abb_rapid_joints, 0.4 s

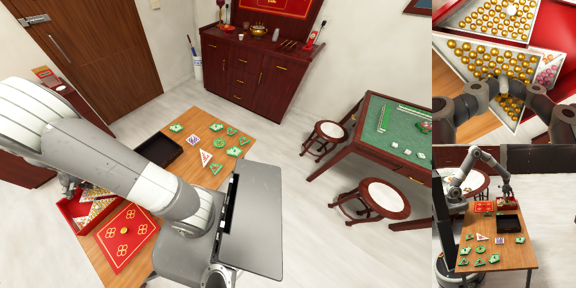R joints 1 31 -4 106 -3 46 -54, 612 -19 115, 8 5 -100, 85 52 10, 7, tips 0 -17 175, 30 94 176, 0 13 178, -30 94 176. Torso joints 751. Base. Head -76 53. Camera -41 85 811, 15 -58 -80, -97 -25 0
MoveAbsJ [0.7,30.7,-3.8,105.9,-3.3,45.7,-53.8], vmax, fine, tool0;
g_MoveTo 6.9;
Set_thumb [0.0,-16.7,175.5];
Set_index [30.3,94.2,175.9];
Set_middle [0.0,13.4,177.5];
Set_ring [-30.3,94.2,175.9];
Set_torso [750.6];
Set_base [0.0,0.0,0.0];
Set_head [-75.7,53.3];

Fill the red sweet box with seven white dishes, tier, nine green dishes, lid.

MoveAbsJ [0.0,31.2,-4.2,106.3,-3.7,44.1,-53.0], vmax, fine, tool0;
g_MoveTo 0.0;
Set_thumb [0.0,-2.9,169.6];
Set_index [30.3,94.3,175.8];
Set_middle [0.0,-6.2,168.3];
Set_ring [-30.3,94.3,175.8];
